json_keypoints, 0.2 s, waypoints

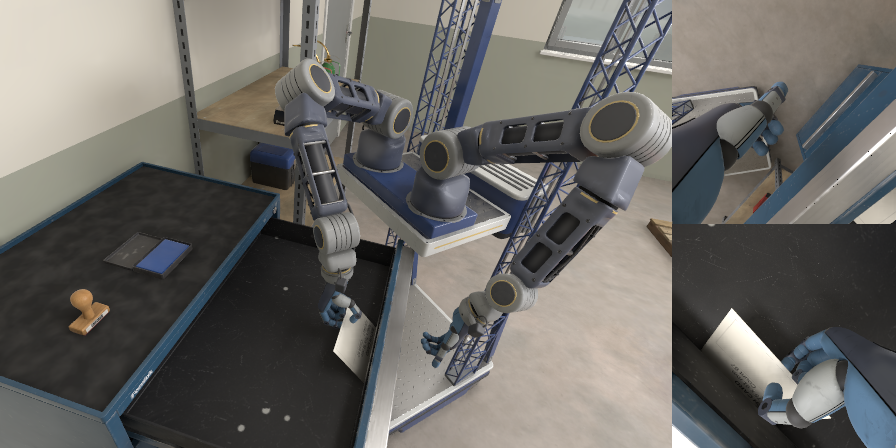R 555 294 71, -45 57 -69, 54 -44 -71, 9, tips 14 24 91, 15 54 92, 5 37 63, -9 34 55. L 430 379 65, 65 -66 -38, 26 -27 93, 0, tips 54 -80 67, 19 -68 88, 4 -70 93, -11 -66 89. Camera 896 696 703, -46 -67 -58, -86 50 10
{"right": {"points": [609.2, 226.4, 153.9, 547.8, 300.9, 81.2, 563.2, 288.1, 60.7], "thumb": [14.4, 23.9, 90.9], "index": [14.8, 53.6, 92.1], "middle": [5.0, 36.7, 62.7], "ring": [-8.6, 33.6, 55.1]}, "left": {"points": [351.9, 458.6, 109.6, 432.3, 376.4, 73.8, 427.0, 381.7, 55.3], "thumb": [54.1, -79.9, 67.1], "index": [19.0, -67.6, 87.8], "middle": [4.1, -70.1, 92.8], "ring": [-11.2, -65.6, 89.1]}}

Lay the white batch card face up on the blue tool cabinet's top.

{"right": {"points": [610.0, 225.5, 149.3, 548.5, 300.1, 76.7, 564.2, 287.1, 55.9], "thumb": [14.4, 22.4, 90.3], "index": [15.3, 50.2, 90.6], "middle": [4.9, 36.0, 62.2], "ring": [-8.6, 33.6, 55.0]}, "left": {"thumb": [54.1, -79.8, 67.2], "index": [19.4, -68.1, 88.0], "middle": [4.1, -70.3, 92.9], "ring": [-11.3, -65.5, 89.1]}}
